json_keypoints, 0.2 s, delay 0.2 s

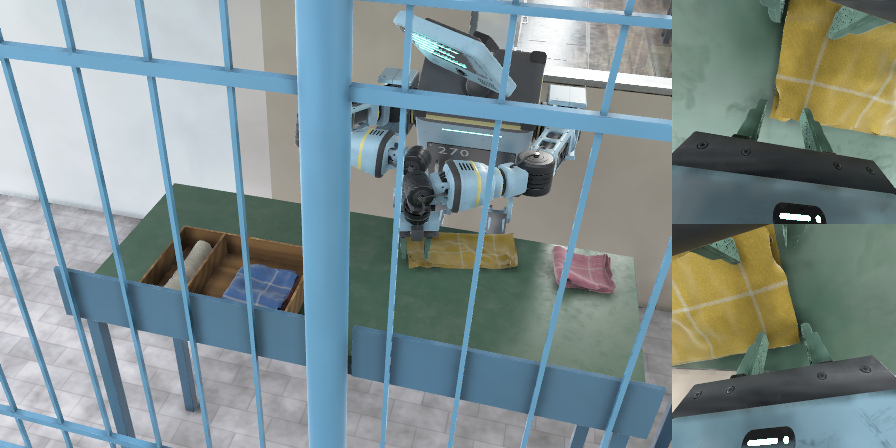R 443 -108 33, 6 4 -100, 23 -97 -3, 47. L 541 -84 30, -6 2 -100, -24 97 3, 47. Base. Camera 2028 120 1170, -79 -22 -58, -27 96 0
{"right": {"points": [435.4, -113.4, 152.6, 434.9, -75.8, 33.8, 450.5, -141.0, 32.0]}, "left": {"points": [548.5, -86.2, 150.2, 533.4, -51.3, 31.5, 549.3, -116.7, 29.4]}, "base": [0.0, 0.0, 0.000]}

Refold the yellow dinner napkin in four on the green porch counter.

{"right": {"points": [438.6, -117.8, 138.4, 437.6, -80.2, 19.6, 454.1, -145.1, 17.8]}, "left": {"points": [547.5, -87.9, 135.6, 531.8, -53.2, 17.0, 548.6, -118.4, 14.8]}}
